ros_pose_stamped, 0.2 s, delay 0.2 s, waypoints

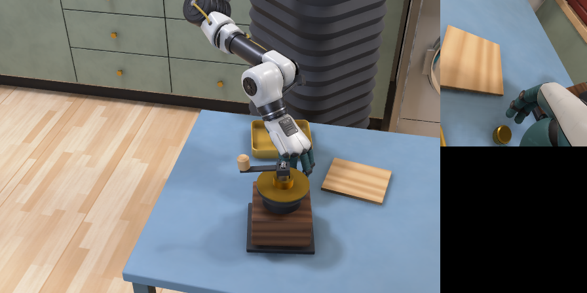R 398 -413 36, 0 0 -100, 100 8 0, 37, tips 15 21 124, 24 73 126, 6 73 125, -10 40 66, -22 39 59. Base. Camera 1186 -1091 902, -68 41 -61, 54 84 -3
pose: {position: {x: 0.3980, y: -0.4130, z: 0.0359}, orientation: {x: -0.678, y: -0.735, z: -0.002, w: 0.001}}
gripper: {position: 0.0375}
thumb: {thumb_x: 0.0154, thumb_y: 0.0206, thumb_z: 0.1244}
index: {index_x: 0.0242, index_y: 0.0731, index_z: 0.1257}
middle: {middle_x: 0.0060, middle_y: 0.0730, middle_z: 0.1253}
ring: {ring_x: -0.0098, ring_y: 0.0398, ring_z: 0.0657}
little: {little_x: -0.0215, little_y: 0.0392, little_z: 0.0594}
base: {forward: 0.0000, left: 0.0000, turn_left: 0.000}

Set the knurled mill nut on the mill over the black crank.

pose: {position: {x: 0.3980, y: -0.4140, z: 0.0215}, orientation: {x: -0.678, y: -0.735, z: -0.002, w: -0.001}}
gripper: {position: 0.0305}
thumb: {thumb_x: 0.0154, thumb_y: 0.0256, thumb_z: 0.1244}
index: {index_x: 0.0242, index_y: 0.0671, index_z: 0.1257}
middle: {middle_x: 0.0060, middle_y: 0.0680, middle_z: 0.1252}
ring: {ring_x: -0.0098, ring_y: 0.0399, ring_z: 0.0656}
little: {little_x: -0.0214, little_y: 0.0388, little_z: 0.0590}
